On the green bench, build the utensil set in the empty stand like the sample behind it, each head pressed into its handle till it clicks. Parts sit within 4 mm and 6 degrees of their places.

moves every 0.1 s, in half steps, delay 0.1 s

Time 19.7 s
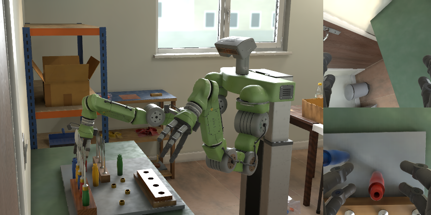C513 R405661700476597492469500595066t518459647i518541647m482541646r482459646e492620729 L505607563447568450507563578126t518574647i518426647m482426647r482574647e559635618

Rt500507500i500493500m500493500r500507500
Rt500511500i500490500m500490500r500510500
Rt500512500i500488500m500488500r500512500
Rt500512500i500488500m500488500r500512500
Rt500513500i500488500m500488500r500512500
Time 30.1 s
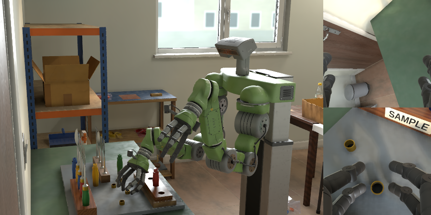C513 R464676640455572447424500565030t518477647i518524647m482524647r482476647e539663725 L505607563447568450507563578126t518574647i518426647m482426647r482574647e559635618

Rt500504500i500495500m500495500r500505500
Rt500504499i500496499m500496499r500504499
Rt500507498i500490497m500490497r500510497
Rt500508496i500488495m500487495r500512495
R503496501t500499501i500501501m500498500r500502500
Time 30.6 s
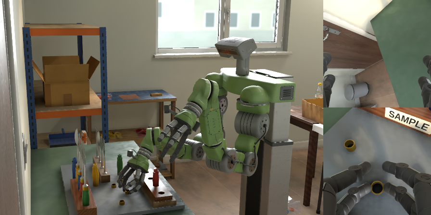C513 R464676640455572447424500565012t518486646i518514646m482517647r482483647e539663725 L505607563447568450507563578126t518574647i518426647m482426647r482574647e559635618

R506478500500498500500
R512456498500496500500
R525434492500494500500r500503500
R536418489500490500500
R540408488500490500500i500501500m500497499r500504499
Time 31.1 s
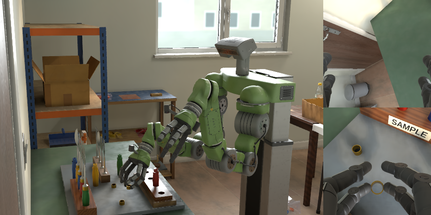C513 R467668639457572446422500563013t518485647i518514647m482517647r482483647e539660723 L505607563447568450507563578126t518574647i518426647m482426647r482574647e559635618

R540406488500490500500
R543410491500492500500m500496499e495458478
R549420495500494500500r500504499e502466480
R561448506500494500500r500505498
R570476516500494500500m500496499
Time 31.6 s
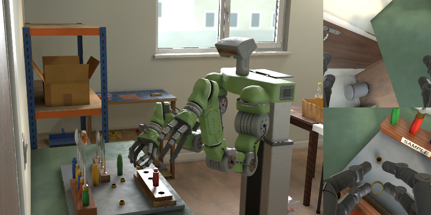C513 R479643635461572442417500556014t518485647i518515647m482517647r482483647e540649719 L505607562447568450507563578126t518574647i518426647m482426647r482574647e559635618

R567500521m500495499
R557512522m500495498r500505498
R536518516501498497500m500494498
R518516509
R507512502
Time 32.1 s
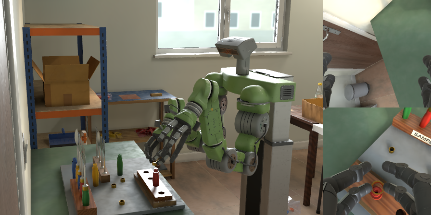C513 R493644639463572441416500554014t518485647i518515647m482517647r482484647e547652723 L505607563447568450507563578126t518574647i518426647m482426647r482574647e559635618

R503508501500500500500m500494498r500506498
hold
hold
Rm500493498
hold
Rr500507498
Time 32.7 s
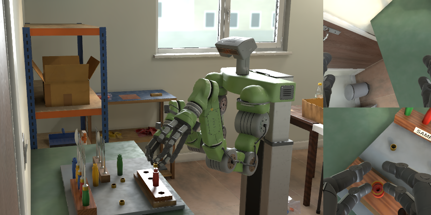C513 R494646639463572441416500554014t518485647i518515647m482516647r482484647e547653724 L505607563447568450507563578126t518574647i518426647m482426647r482574647e559635618

R501502504
R501506504
R501510504m500493497
R501508504m500492497r500507497
R501508502r500508497
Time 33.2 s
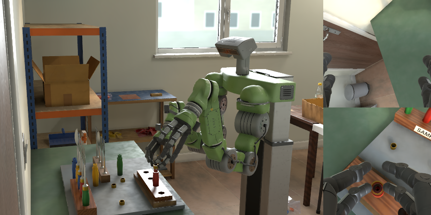C513 R494648640463572442416500554014t518485647i518515647m482516647r482484647e548654724 L505607563447568450507563578126t518574647i518426647m482426647r482574647e559635618

R503508501
R503510501
R501508504
R501508504
R501508504r500509497
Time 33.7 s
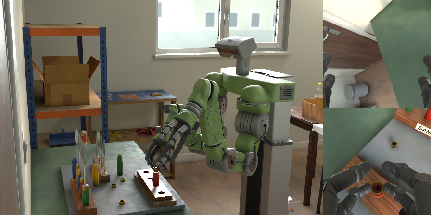C513 R494651640463572442416500554014t518485647i518515647m482516647r482484647e548656726 L505607563447568450507563578126t518574647i518426647m482426647r482574647e559635618

hold
R501500502m500492497
hold
hold
Rt500497500i500503500m500494498r500507497
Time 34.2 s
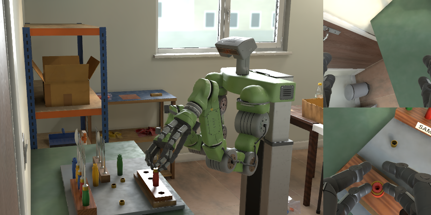C513 R494651639463572442416500554014t518485647i518515647m482516647r482484647e548656726 L505607563447568450507563578126t518574647i518426647m482426647r482574647e559635618

Rt500492500i500508500m500501498r500501498
Rt500488500i500512500m500507499r500494498
Rm500509499r500492499
Ri500507500m500509500r500491500
Rm500507501r500492501
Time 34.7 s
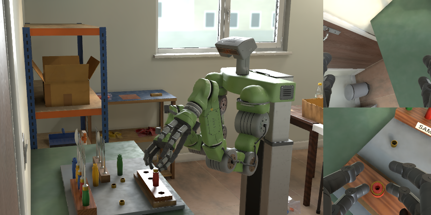C513 R494651640463572442416500554037t518473647i518526647m482523645r482478645e548656726 L505607563447568450507563578126t518574647i518426647m482426647r482574647e559635618

Rr500495501
Rr500497501
hold
R503496501
R501494504t500498500i500501500m500502500r500498500
R502482508
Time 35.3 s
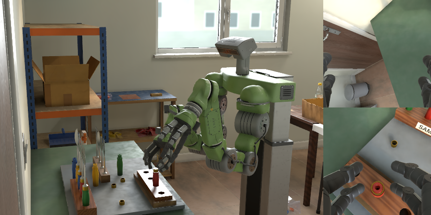C513 R494651639463572442416500554040t518472647i518528647m482528646r482472646e548656726 L505607563447568450507563578126t518574647i518426647m482426647r482574647e559635618

R498470513
R470464520500502500500i500501500
R438466523500504500500
R414464527502506499500e449470484
R404460528502508499500
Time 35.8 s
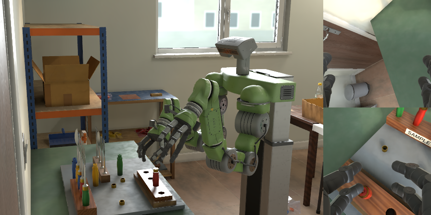C513 R485644643462573442417500555043t518471647i518529647m482529646r482470646e545651725 L505607563447568450507563578126t518574647i518426647m482426647r482574647e559635618

R400456529502512499500
R401454531502514499500
R401452533502516499500
R404452534504516499500
R403454538503518497500
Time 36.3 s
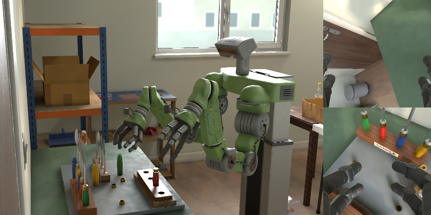C513 R456631652457575450424500565043t518471647i518529647m482529646r482470646e526636721 L505607563447568450507563578126t518574647i518426647m482426647r482574647e559635618

R404462542503520497500
R404484548504522499500
R405508552504522499500e449484505
R408528554503522497500
R410540553503522497500
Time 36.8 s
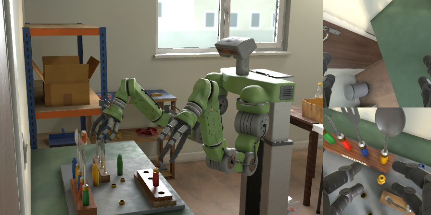C513 R430629665452579461437500578043t518471647i518529647m482529646r482470646e512626722 L505607563447568450507563578126t518574647i518426647m482426647r482574647e559635618

R413552550503522497500
R416560547503520497500
R421568541501520497500
R425574536502518499500
R443576524502514499500
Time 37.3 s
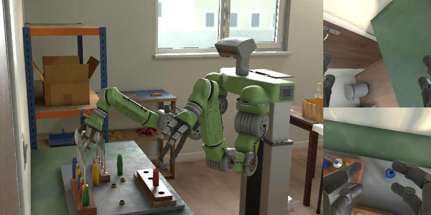C513 R407645676450582472452501588043t518471647i518529647m482529646r482470646e503626724 L505607563447568450507563578126t518574647i518426647m482426647r482574647e559635618

R460570512502510499500
R478556505
R489540499
R497528499
R500516500
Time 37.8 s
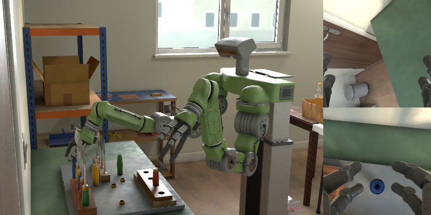C513 R401658678449582475456500590043t518471647i518529647m482529646r482470646e500629725 L505607563447568450507563578126t518574647i518426647m482426647r482574647e559635618

R500508500
R501504502
hold
hold
R503498501
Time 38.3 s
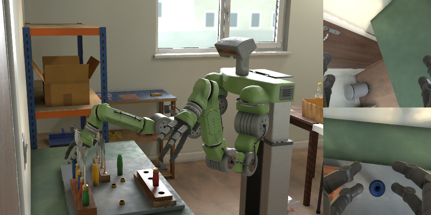C513 R400660677449582475456500590043t518471647i518529647m482529646r482470646e500630724 L505607563447568450507563578126t518574647i518426647m482426647r482574647e559635618

hold
Rt500504500i500497500m500498500r500502500
R503498503t500503499i500496499m500497500r500503500
Rt500507498i500491498m500492498r500508498
R503498503t500501500i500498500m500497500r500503500
Rt500503500i500496500m500497500r500503500
Rt500500501i500500501m500500501r500500501
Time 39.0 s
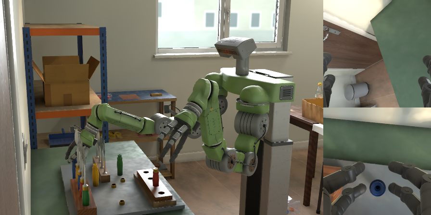C513 R401660677449582475456500590031t518476646i518523646m482524645r482476645e500631724 L505607563447568450507563578126t518574647i518426647m482426647r482574647e559635618

Rt500504501i500496501m500494501r500506501
Rt500504500i500496500m500496500r500509500
Rt500505500i500495500m500495500r500505500
Rt500506500i500495500m500495500r500505500
Rt500502499i500497499m500496499r500503499
Rt500504498i500493497m500492497r500508497
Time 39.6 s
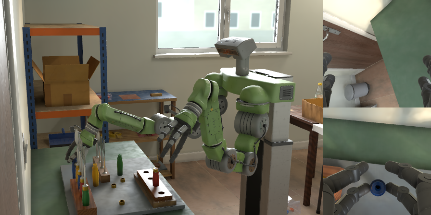C513 R401660677449582475456500590021t518482647i518519647m482520647r482481647e500631724 L505607563447568450507563578126t518574647i518426647m482426647r482574647e559635618

R503494501t500506497i500490496m500488495r500512495
R503468501
R503436503
R508408504r500511496
R511394503500498500500
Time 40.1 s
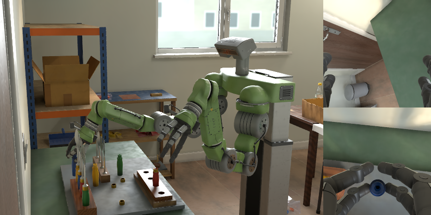C513 R401652677449582475456500590003t518489644i518508643m482518646r482483646e500624724 L505607563447568450507563578126t518574647i518426647m482426647r482574647e559635618

R519388500500496500500e492436494
R529390497500496500500
R544400493500494500500
R560412486500492500500
R580438473499492498500
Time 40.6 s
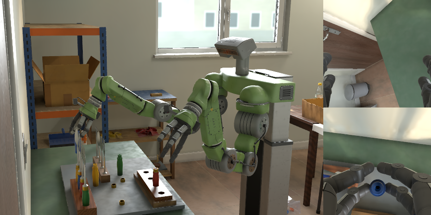C513 R408624676449582473453500588003t518489644i518508643m482518646r482483646e502610722 L505607563447568450507563578126t518574647i518426647m482426647r482574647e559635618

R591464462499492498500
R593486448499490498500
R590498439500488500500
R589510435500488500500
R590520439501486497500
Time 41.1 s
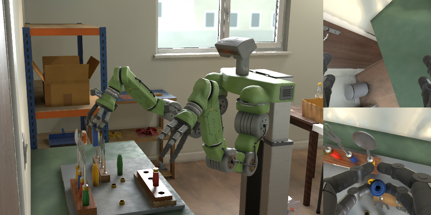C513 R429617664451581469446500584003t518489644i518508643m482518646r482483646e511612718 L505607563447568450507563578126t518574647i518426647m482426647r482574647e559635618

R594528452501486497500
R598536465499486498500
R601544481499484498500
R599548497499484498500
R599552509499484498500
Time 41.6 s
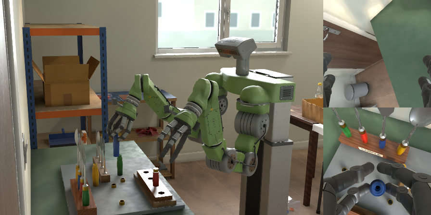C513 R457626652456582462435500576003t518489644i518508643m482518646r482483646e529626718 L505607563447568450507563578126t518574647i518426647m482426647r482574647e559635618

R597554516501486497500
R594556521501486497500
R591558522501488497500
R576560523501490497500
R558554518502492499500
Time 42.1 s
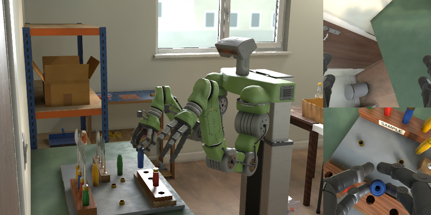C513 R481640655461581457426500567003t518489644i518508643m482518646r482483646e543643727 L505607563447568450507563578126t518574647i518426647m482426647r482574647e559635618

R533542513
R515528508501498497500
R506516505
R501510502
R501504502
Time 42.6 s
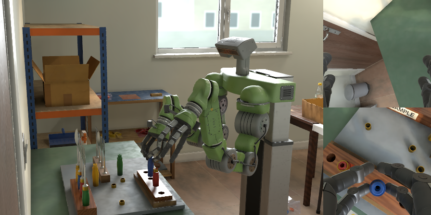C513 R488649657463582457424500565003t518489644i518508643m482518646r482483646e547648730 L505607563447568450507563578126t518574647i518426647m482426647r482574647e559635618

Re478538475
hold
hold
R501500504
R504504505e497512499 Le499500503
R504508505
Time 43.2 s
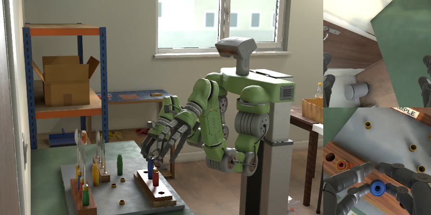C513 R488650657463582457424500565003t518489644i518508643m482518646r482483646e547649730 L505608563447568450507563578126t518574647i518426647m482426647r482574647e559635618

R503508503
R503508501
R503510503
R501510504
R501510504
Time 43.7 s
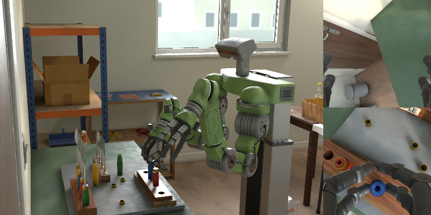C513 R488652658463582457424500565003t518489644i518508643m482518646r482483646e547651730 L505607563447568450507563578126t518574647i518426647m482426647r482574647e559635618

R501510502
R501508502
R501508502
R503510503
R503510503
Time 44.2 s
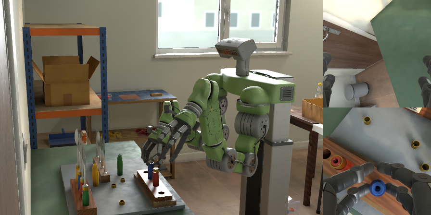C513 R488655658463582457424500565003t518489644i518508643m482518646r482483646e548653731 L505607563447568450507563578126t518574647i518426647m482426647r482574647e559635618

R501508502
R501506502
hold
hold
hold
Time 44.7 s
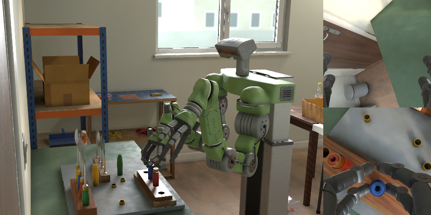C513 R488657658463582457424500565003t518489644i518508643m482518646r482483646e548654731 L505607563447568450507563578126t518574647i518426647m482426647r482574647e559635618

Rt500498501i500502501m500491497r500509497
Rt500492502i500509502m500498499r500501499
Rt500486502i500517503m500507500r500493500
Rt500485502i500518503m500509500r500490500
Rt500490501m500510501r500489501
Rm500506501r500494501
Rm500502500
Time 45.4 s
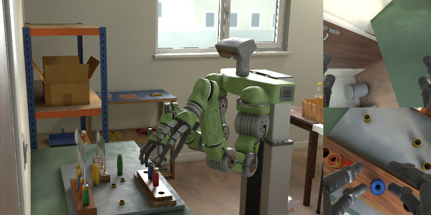C513 R488657658463582457424500565036t518473646i518525646m482526646r482474646e548654731 L505607563447568450507563578126t518574647i518426647m482426647r482574647e559635618

hold
Re494508495
hold
R501496502
hold
